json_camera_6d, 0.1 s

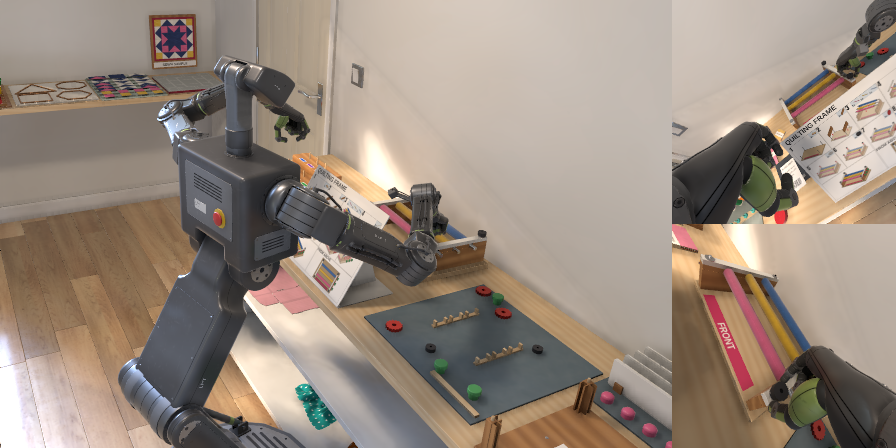R 271 55 2035, -6 90 44, 51 -35 79, 18, tips 17 24 125, 15 69 125, 7 45 70, -10 41 62, -22 41 56. L -137 -248 2054, -5 90 43, -89 15 -42, 16, tips 17 -26 107, 17 -69 108, 6 -44 74, -10 -40 66, -22 -39 60. Base. Camera 1857, 6 -90 -44
{"right": {"position": [0.271, 0.055, 2.035], "rotation": [-0.859, -0.271, 0.435, 0.509, -0.352, 0.785], "gripper": 0.018, "thumb": [0.017, 0.024, 0.125], "index": [0.015, 0.069, 0.125], "middle": [0.007, 0.045, 0.070], "ring": [-0.010, 0.041, 0.062], "little": [-0.022, 0.041, 0.056]}, "left": {"position": [-0.137, -0.248, 2.054], "rotation": [0.446, 0.409, -0.796, -0.893, 0.152, -0.423], "gripper": 0.016, "thumb": [0.017, -0.026, 0.107], "index": [0.017, -0.069, 0.108], "middle": [0.006, -0.044, 0.074], "ring": [-0.010, -0.040, 0.066], "little": [-0.022, -0.039, 0.060]}, "base": [0.000, 0.000, 0.000]}

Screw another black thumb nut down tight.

{"right": {"position": [0.271, 0.055, 2.035], "rotation": [-0.858, -0.271, 0.435, 0.509, -0.352, 0.785], "gripper": 0.014, "thumb": [0.002, 0.028, 0.125], "index": [0.029, 0.065, 0.125], "middle": [0.007, 0.045, 0.071], "ring": [-0.010, 0.041, 0.062], "little": [-0.022, 0.041, 0.056]}, "left": {"position": [-0.137, -0.248, 2.054], "rotation": [0.446, 0.410, -0.795, -0.893, 0.152, -0.423], "gripper": 0.016, "thumb": [0.017, -0.026, 0.107], "index": [0.017, -0.069, 0.108], "middle": [0.006, -0.044, 0.074], "ring": [-0.010, -0.040, 0.066], "little": [-0.021, -0.039, 0.059]}, "base": [0.000, 0.000, 0.000]}
